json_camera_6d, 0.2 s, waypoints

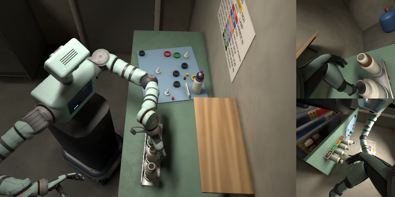R -309 387 1013, 76 60 24, 43 -75 50, 81, tips 13 -10 103, 18 89 104, 3 90 105. L 42 251 1147, 0 56 83, -60 -66 45, 66, tips 12 0 105, 20 -79 105, 6 -79 105. Base. Camera 1306, 0 -55 -83
{"right": {"position": [-0.309, 0.387, 1.013], "rotation": [-0.479, 0.278, 0.833, 0.435, -0.749, 0.500], "gripper": 0.081, "thumb": [0.013, -0.010, 0.103], "index": [0.018, 0.089, 0.104], "middle": [0.003, 0.090, 0.105]}, "left": {"position": [0.042, 0.251, 1.147], "rotation": [-0.801, 0.498, -0.333, -0.599, -0.664, 0.448], "gripper": 0.066, "thumb": [0.012, 0.000, 0.105], "index": [0.020, -0.079, 0.105], "middle": [0.006, -0.079, 0.105]}, "base": [0.000, 0.000, 0.000]}

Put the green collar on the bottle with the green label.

{"right": {"position": [-0.309, 0.387, 1.013], "rotation": [-0.480, 0.278, 0.832, 0.435, -0.748, 0.501], "gripper": 0.081, "thumb": [0.013, -0.010, 0.103], "index": [0.018, 0.089, 0.104], "middle": [0.003, 0.090, 0.105]}, "left": {"position": [0.064, 0.201, 1.180], "rotation": [-0.826, 0.467, -0.315, -0.563, -0.692, 0.451], "gripper": 0.067, "thumb": [0.012, 0.000, 0.104], "index": [0.020, -0.079, 0.105], "middle": [0.006, -0.078, 0.105]}, "base": [0.000, 0.000, 0.000]}
